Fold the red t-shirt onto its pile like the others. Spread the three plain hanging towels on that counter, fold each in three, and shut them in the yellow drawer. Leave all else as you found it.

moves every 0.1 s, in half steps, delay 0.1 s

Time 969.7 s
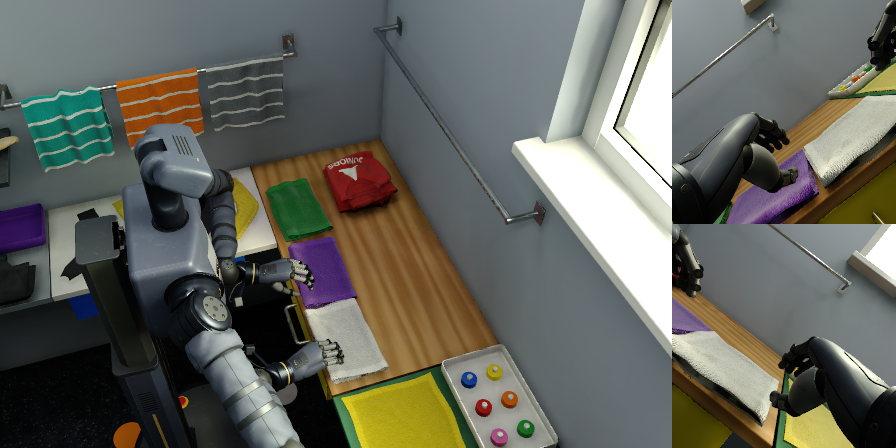C546 R488875488554576535565436541036t515521624i521572625m504573625r488573621l472575609e469819392 L470875544564577506423564493036t515479624i521428625m504428625r488427622l473425609e404845619

B447499513
B454499510
B465500506
R506502501499500502500 B479500503
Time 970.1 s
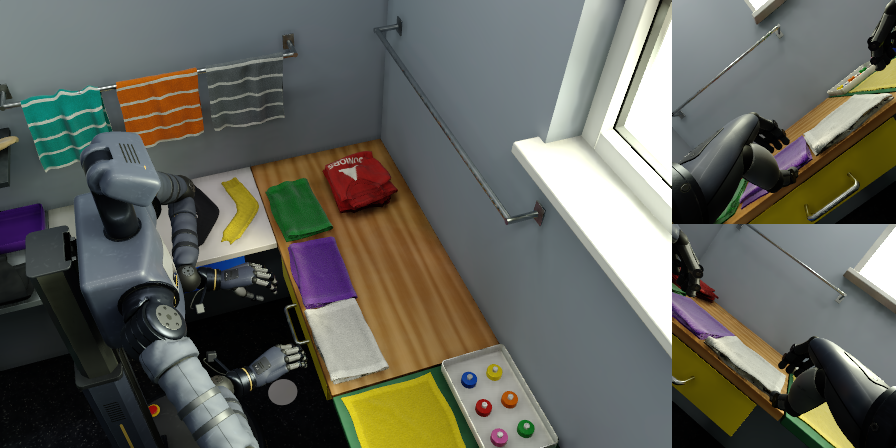C546 R466875485553576537563435543036t515521624i521572625m504573625r488573621l473575609e452819389 L445875540564576509424564490036t515479624i521428625m504428625r488427622l473425609e378845612

hold
hold
R505502503
hold
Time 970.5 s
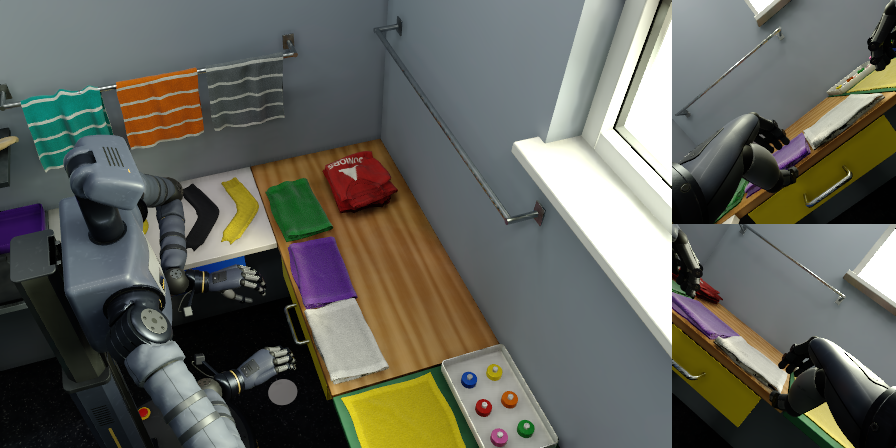C546 R461875484553576537563436543036t515521624i521572625m504573625r488573621l473575609e447819387 L440875539564577509424564490036t515479624i521428625m504428625r488427622l473425609e372845611

hold
hold
hold
hold
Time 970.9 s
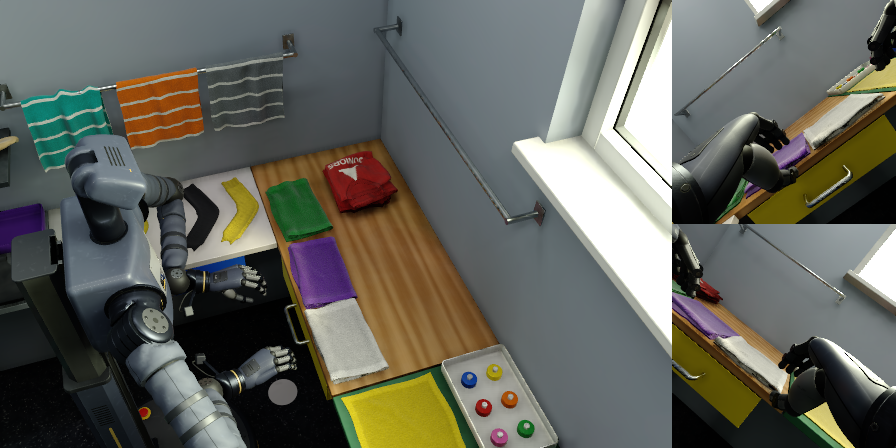C546 R461875484553576537563435544036t515521624i521572625m504573625r488573621l473575609e447819387 L440875539564577509424564490036t515479624i521428625m504428625r488427622l473425609e373845611

E500505
E500525
E500553
E500572
